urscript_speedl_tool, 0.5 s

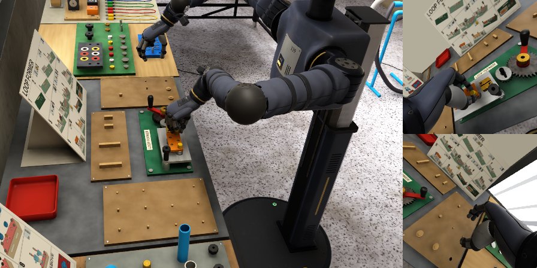R -125 748 1460, 0 100 0, -93 0 -37, 52, tips 15 13 125, 23 80 125, 7 81 126, -10 40 66, -22 39 60. L -16 813 1090, 0 100 0, 98 0 20, 2, tips 15 -35 124, 17 -59 125, 7 -44 67, -10 -40 59, -21 -40 53. Base. Camera 890, 5 60 80, 100 -8 0

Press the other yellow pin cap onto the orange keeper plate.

speedl(in_tool([0.000, 0.000, 0.000, 0.00, 0.00, 0.00]), a=5) # right
rq_move(116) # right
set_thumb([0.000, 0.000, 0.000]) # right
set_index([0.000, 0.000, 0.000]) # right
set_middle([0.000, 0.000, 0.000]) # right
set_ring([0.000, 0.000, 0.000]) # right
set_little([0.000, 0.000, 0.000]) # right
speedl(in_tool([0.000, 0.000, 0.000, 0.00, 0.00, 0.00]), a=5) # left
rq_move(244) # left
set_thumb([-0.004, 0.039, 0.012]) # left
set_index([-0.005, -0.035, 0.011]) # left
set_middle([0.000, 0.000, -0.001]) # left
set_ring([0.000, 0.000, -0.001]) # left
set_little([-0.001, 0.000, -0.002]) # left
set_base([0.000, 0.000, 0.000])
